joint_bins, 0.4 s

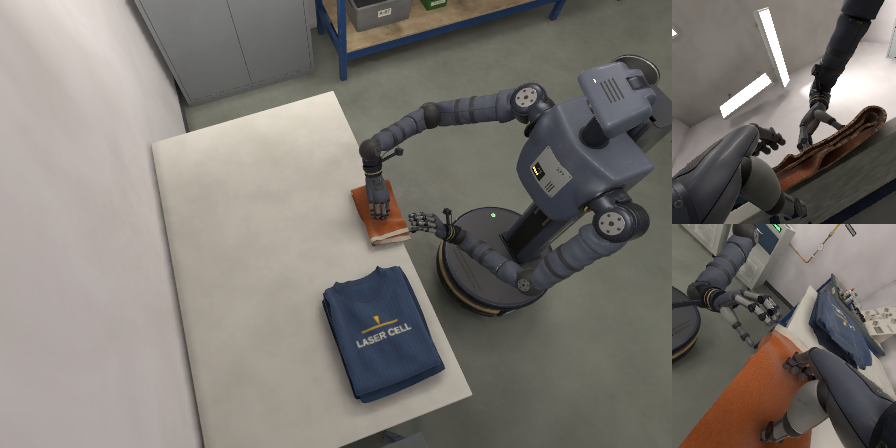R joints 54 36 -41 77 87 -85 -63, 584 -195 828, 7 0 -100, 2 100 0, 86, tips 15 -4 125, 21 97 126, 4 96 125, -13 92 122, -27 93 108. L joints 29 7 -87 72 -106 -78 123, 500 -96 793, 96 -27 0, 1 5 -100, 85, tips 15 3 124, 21 -97 126, 4 -97 125, -13 -97 122, -27 -96 107. Torso joints 600. Base. Camera 928 415 2113, -12 -42 -90, -94 35 -4

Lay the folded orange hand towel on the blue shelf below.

128 128 128 128 128 128 128 225 128 128 128 128 128 128 128 128 128 128 128 128 128 128 128 133 119 131 109 128 123 146 225 128 128 128 128 128 128 128 128 128 128 128 128 128 128 128 128 128 128 128
